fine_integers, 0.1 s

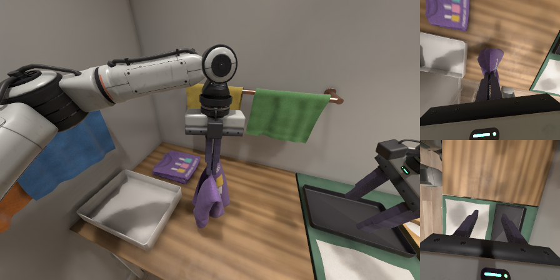R 407 -317 1014, 10 7 -99, 98 -17 9, 69. L 430 60 1065, -10 3 -100, 18 -98 -4, 4. Base. Head 10 35. Camera 157 16 1359, 81 14 -57, 18 -98 0
40691,-31669,101358,23839,20144,1881,6854,43039,6037,106479,-30910,-2854,1442,360,0,0,0,1768,6110

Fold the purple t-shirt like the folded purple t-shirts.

40667,-31657,101344,23856,20120,1879,6854,43534,6529,106881,-30702,-4207,1068,0,-2,-5,-5,1791,6101
